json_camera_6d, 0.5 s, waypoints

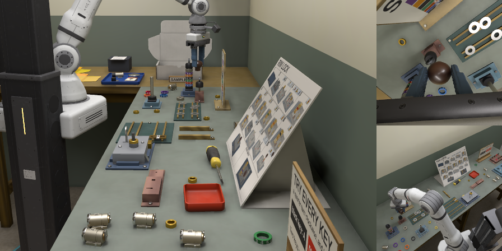R 39 -254 1819, -1 94 33, -54 28 -80, 41. Base. Camera 452, 0 -96 -29
{"arm": {"position": [0.039, -0.254, 1.819], "rotation": [0.842, 0.182, -0.508, -0.539, 0.275, -0.796], "gripper": 0.041}, "base": [0.000, 0.000, 0.000]}

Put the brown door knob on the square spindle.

{"arm": {"position": [-0.009, -0.207, 1.720], "rotation": [0.777, 0.559, -0.290, -0.622, 0.609, -0.493], "gripper": 0.031}, "base": [0.000, 0.000, 0.000]}
